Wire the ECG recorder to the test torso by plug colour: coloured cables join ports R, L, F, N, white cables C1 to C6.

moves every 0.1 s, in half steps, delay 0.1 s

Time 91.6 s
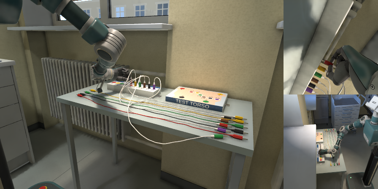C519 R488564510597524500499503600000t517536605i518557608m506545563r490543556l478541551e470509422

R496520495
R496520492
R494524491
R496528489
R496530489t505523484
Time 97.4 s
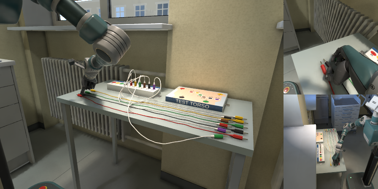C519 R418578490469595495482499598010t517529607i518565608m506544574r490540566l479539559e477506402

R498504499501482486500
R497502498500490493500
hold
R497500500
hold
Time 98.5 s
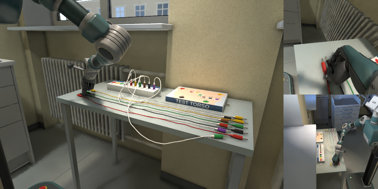C519 R418582490477597493472500596010t517529607i518565608m506544574r490540566l479539559e476507405

R497512500
hold
hold
hold
Rt500505500i501495500
hold
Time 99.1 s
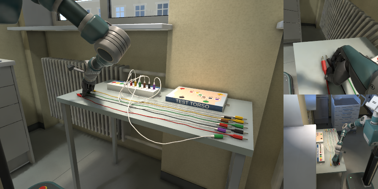C519 R418584490477597493472500596010t518529606i518565608m506544574r490540566l479539559e475507405

Ri501495500
Rt500501499i500497498
Rt501506497i501493496m500500497r500501498l500501498
Rt501511495i502489494r500500497l501500497
Rm500500497r500500497l501501497
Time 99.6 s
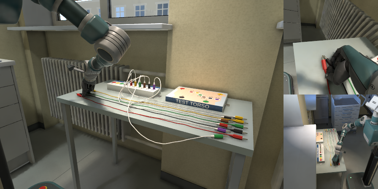C519 R418584490477597494472500596003t518533606i519559607m506544572r490541565l478539558e475507405

Rt500506498i500495498m500500497r500500497l501501498
Rm500500497r500500497l500500498
Rt501506498m500500497r500500497l500500498
Rt500503499i500498499m500500497r500501498
hold
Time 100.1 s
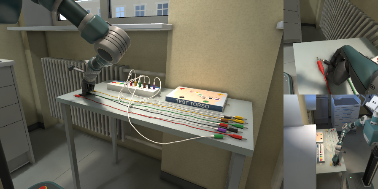C519 R418584490477597494472500596001t518535605i519558606m506544567r490540560l479540554e475507405

Rt500502500i500498500m500501500
Rt500501500m500500502r500500501l500500501
R500502497
R506500495
R516498492
R529498485m500500501r500500501l500500501
R532500484t500503499i500497499
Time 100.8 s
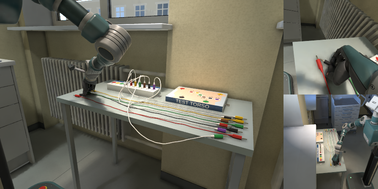C519 R420583489477597494472500596001t518535605i518558607m506544568r490541561l478540555e476506404

R524502488
R512502494m500500501
hold
R500502497
hold
hold
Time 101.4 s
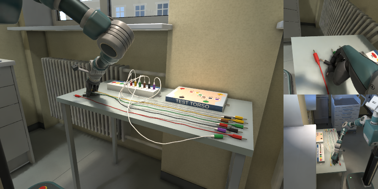C519 R424583487477597494472500596002t517534605i518558607m507543569r490541561l478540556e479503402

Rt500501500i500498500
Rt500499500i500499500
Ri500501500
Rt500498500i500502500
Rt500497500i500503500
Rt500497500i499503500
Ri499503500
Rt500498500m500500502r500500502l500500501
Rt500499501i500502501m500500503l500500502
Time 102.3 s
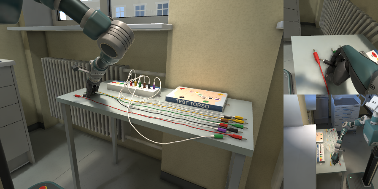C519 R425584487477597493472500596007t517531605i518563607m507544570r490541562l478540556e479503402

Rt500499501m500500503r500500502l501499503
Rm500500502r500500502
Rm500500502
R497496500r500500502l500500501
R497490500
R498484499500504500500
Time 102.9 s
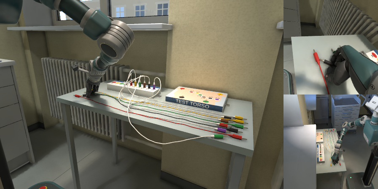C519 R424583487477597493472500596009t517529606i518564608m507543574r491541566l479539559e479503402

R498480499500514503500
R498484496500526507500
R497488498500540513500
R497494498499548514500
R497496498501554516500
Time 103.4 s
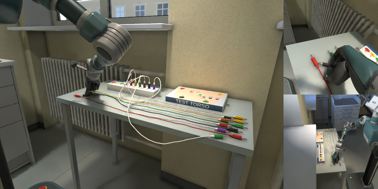C519 R424580487469595500497499600009t517529606i518564608m507543574r491541566l479539560e475507393

R497498498502554514500
R498500496502554514500e446544446
R497498498500546513500
R498498499500534510500
R497498500501518506500
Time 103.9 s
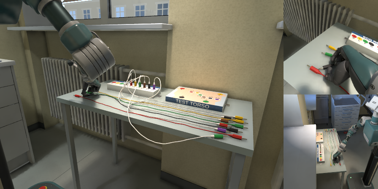C519 R424579487462591515537500593009t517529606i518564608m507543574r491541566l479539560e463517382

R497500500502508501500
hold
hold
R498500499
R498500499500498500500
R498500499498492499500
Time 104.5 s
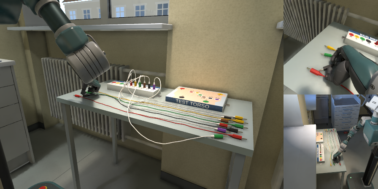C519 R424579487461591517540500592009t517529606i518564608m507543574r491541566l479539560e461518381

R497500500500482497500
R494500501500466497500
R494500501500452497500
R494498501501444496500
R494498501499440494500
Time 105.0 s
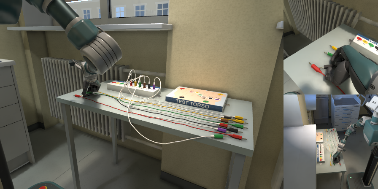C519 R423579487460592505510500599009t517529606i518564608m507543574r491541566l479539560e473509390

R496500499499440494500
R497498500499444494500
R498498499500458497500
R496498499501472498500
R494500498500486500500
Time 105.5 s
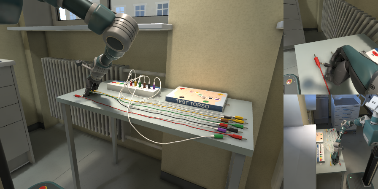C519 R423579487464593489470500595009t517529606i518564608m507543574r491541566l479539560e483497406

R494498498500494500500
R496498499
hold
hold
R494506501
R494514501
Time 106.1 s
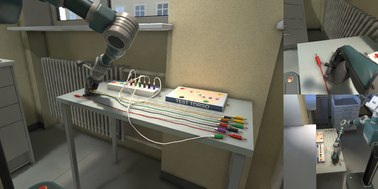C519 R423579486465593488468500595009t517529606i518564608m507543574r491541566l479539560e483497407

R494520501
R497520500498500499500
R497516498
R497510498
hold
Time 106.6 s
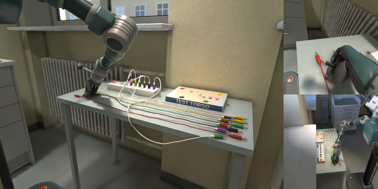C519 R422584487465593487467501595009t517530606i518564608m507543574r491541566l479539560e481499408

hold
Rt500502500i500497500
Rt500505500i500495500
hold
Ri501495500
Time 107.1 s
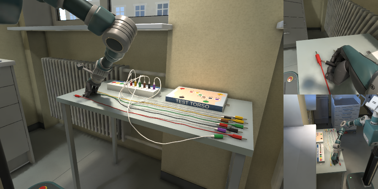C519 R422584487465593487468501595004t518533606i518560608m507543574r491541566l479539560e481499408

Ri501495500
Rt500503498i501495497m500500499r500500499l500500499
Rt501511494i502489493m500500497r499500497l500500497
R497502498t502517490i503485489l501500497
Rt501512494i502489494m500500497r500500497l501501497
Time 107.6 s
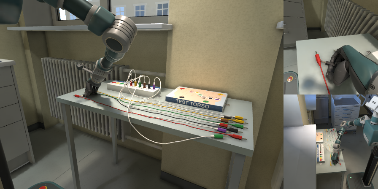C519 R422584487465593487467501595000t518535605i519557606m507543572r490541563l479539557e481499408

Rt501508496i501493496m500500497r500500497l501501497
Rt501509495i501491495m500500497
Rt501511494i501489494m500500497r500500497l500500498
Rt502513493i503487493m500500497l500500498
Rt502515492i503486492m500500497r500501497l500500498
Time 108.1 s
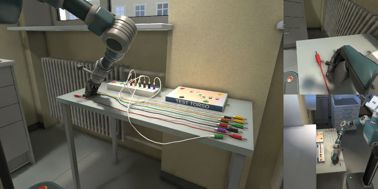C519 R422584487465593487467501595000t518535605i519557606m507544567r490541559l479540553e481499408

Rm500500497l500501498
Rt502518490i503484491r500501498
Rm500501498r500501498l500501499
R498496499
R500488500
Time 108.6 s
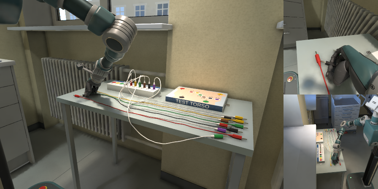C519 R422584487465593487467501595001t518535605i519557607m507544563r490542556l478541551e481499408

R505476504502500494500
R512462507504502488500t502514492i502486492m500501499r499501499l500501499
R522450511507502475500t501509495i501490495
R533444515512502461500t501507496i501492496
R545440524517504445500t501508496
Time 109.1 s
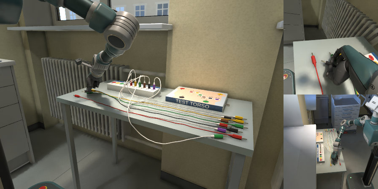C519 R428574489480598492468501595001t518535606i518557608m507545562r489543555l478542550e484495405

R555442530521506433500t501507496
R561446536524506425500t501508496i502491495
R566450538524506423500t501510495i502489494l501500501
R576458543523506420500t501512493i502488492
R586468548523508420500t501514492i501486491e487516530
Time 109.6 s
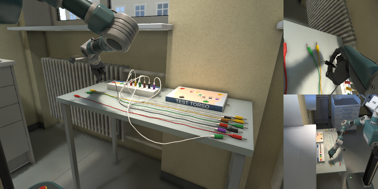C519 R447561498540591510475501597001t518535606i519557608m507546562r489543555l478542551e482498406

R597482554521506420500t502516491i503485490
R603492556518506423500t502518490i504483489
R597504551515506431500
R584510544512506441500
R563516536507504458500t502517489e484514531
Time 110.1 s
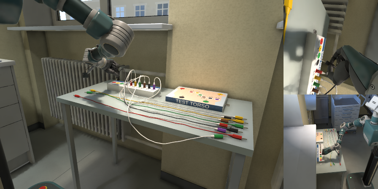C519 R473558512585550517481500598001t518535606i518557608m507546562r489543555l478542551e477503414

R545518524505502474500e489508524
R526514515504500485500t502516490i504485490
R512512507502500491500t501512493i502489493l500500499
R503506502t501507496i502493496
hold
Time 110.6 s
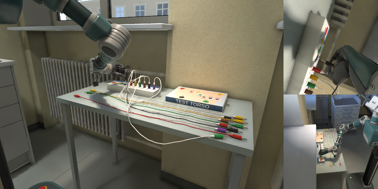C519 R480561515591537517482500598001t519535606i518557608m507546562r489543555l478542550e475505418

hold
Rt500508496i501492495l500500501
hold
hold
R497504500500500493500
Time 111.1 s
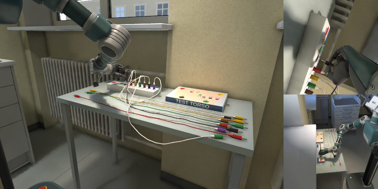C519 R480561515591537517482500598001t518535606i519557608m507545562r489543555l477542551e475505418

R498508503501500486500
R496514502501500483500
R496512502499500484500
R497512500500500490500
R497510500
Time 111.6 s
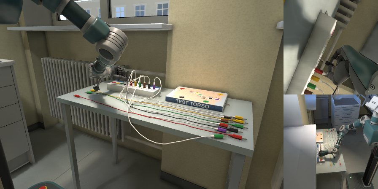C519 R480563516595527517482502598001t518535606i519557608m507546562r489543555l477542551e472508420

R496508499
R493508500
R491508498t501509495
R491508496t502511494i502490494
R492506497t503513493i503488492m500500501
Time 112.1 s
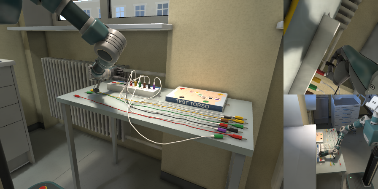C519 R479564516595526517482501598001t517535606i519557608m507545562r489543555l477542551e471509421

Rt503514492i502486491
Rt504516491i504485490
Rt504518489i504483488
hold
hold
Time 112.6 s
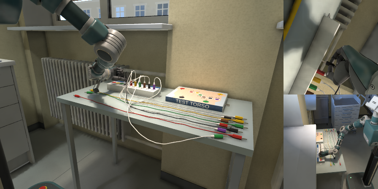C519 R479565516595526517482501598001t517535606i518557608m507546563r489543555l477542551e471509421

R497500498
R497496498
R497490500
R497488500
R499490502t502513492i503486491m500500499
Rt502509495i502491494l501500499
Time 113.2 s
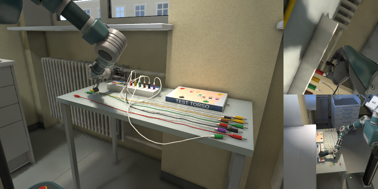C519 R479563516595526517482502598001t518535606i518557608m507546563r489543555l477542551e471509420

Rt502507496i502492495
Rl501500500
hold
hold
hold
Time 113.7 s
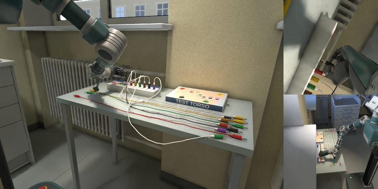C519 R479563516595526517482502598001t519535606i519557608m507545562r489543555l478542550e471508420

R498498499
R502496497498500499500
R504498498
R501500498
R498502499
R498504499
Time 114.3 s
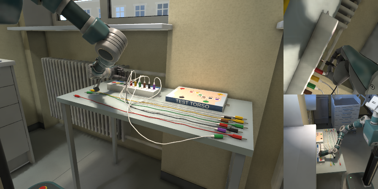C519 R480563516595526517482502598001t519535606i519557608m507545562r489543555l478542550e472508420

R498504499
R497504500
R497504500
R497504500
R497504498
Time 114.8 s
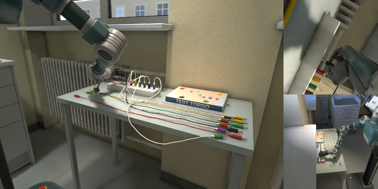C519 R480564516595526517482503598001t519535606i519557608m507545562r489543555l478542550e471509420

hold
R494502498
R493502500
R493502500
R494502498
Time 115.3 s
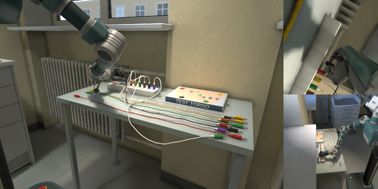C519 R480565516595526516482502598001t518535606i519557608m507545562r489543555l478542550e471509420

R494502498t502510496i501490494m500500501
Rt502511495i501489493
Rt502513493i502487491
Rt503515492i503486490
Rt503517491i503484489
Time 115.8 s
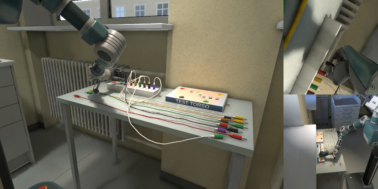C519 R479565516595526517482502598001t518535606i520557608m507546563r489543555l478542550e470509420

Rt503518490i503483487
hold
Rt504520487i504480485
R497502500t504523485i505479483
R498504499502500501500t505523485
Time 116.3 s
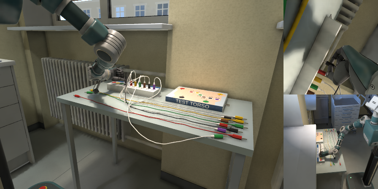C519 R479565515595526517482503598001t518535606i518557608m507546563r489543555l478542550e470509420

R497508498503500502500
R496512495i506478483
R496518495
R496518495
R496520492e498502503
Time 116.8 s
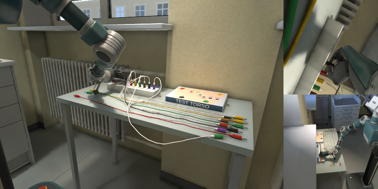C519 R479567515595526517482501598001t517536606i518557608m507546563r489543555l478542550e470510420

R494522491
R496526489
R496528489t504522484
R496524489
hold
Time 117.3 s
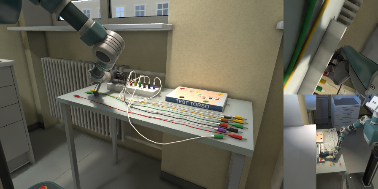C519 R479569515595526517482500598000t516537605i518558609m507546563r489543555l478542550e469511421

hold
R498500499500500500500
hold
R498500499
hold
R497498500500500500500
hold
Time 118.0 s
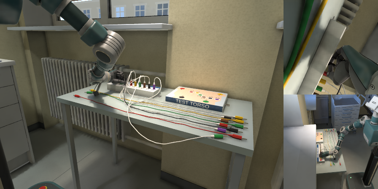C519 R479569515595527517482500598000t517537605i518558609m507546563r489543555l478542550e470510421

hold
hold
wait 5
R496508495498500499500t502514492i503485490
R496516489t500503499i500497499
Rt500499500i500501500
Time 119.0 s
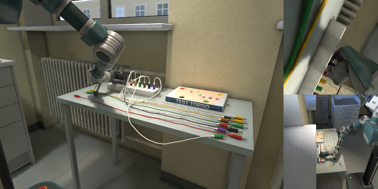C519 R479569515595526517482500598000t516537606i518558609m507546563r489543555l478542550e469511421

R496512492t501498500i500501500
R500498497t500496500i500500499
R500492500t500496500i500501499
R499490502501500498500t500494501i499505498m500499503r500498502l500498502
R496490502i500505498m500498507r500499504l500499503
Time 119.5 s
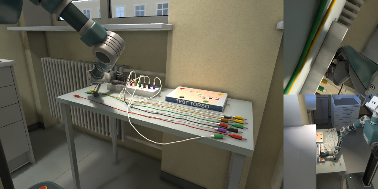C519 R479570514595527517482500598007t517532606i518562609m507545564r489542556l478542551e469511420

R487490500t501497501m500498507r500498507l501498506
R478486499i500500499m500500506l501499503
R464478495500500503500i500499500m500500504r500500502l501498503
R453468492501500506500m500500503r500500502l501499503
R446452489499500512500
